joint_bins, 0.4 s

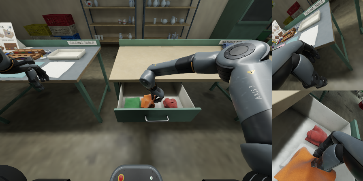R joints 101 40 -116 80 -84 79 -29, 566 -138 718, 10 14 -99, -7 -99 -14, 3, tips 17 32 125, 24 50 125, 6 53 125, -13 48 121. L joints 127 125 -118 108 -101 68 -146, 480 469 940, 0 1 -100, -90 -44 -1, 54, tips 17 -11 124, 27 -82 125, 6 -82 125, -16 -82 121. Torso joints 479. Base. Head 0 45. Camera 131 0 1236, 71 0 -71, 0 -100 0

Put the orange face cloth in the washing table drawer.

133 125 131 126 131 136 128 0 128 128 128 128 128 128 128 127 128 128 128 128 128 128 128 128 128 128 128 144 128 128 128 128 128 128 128 128 128 128 128 128 128 128 128 128 128 128
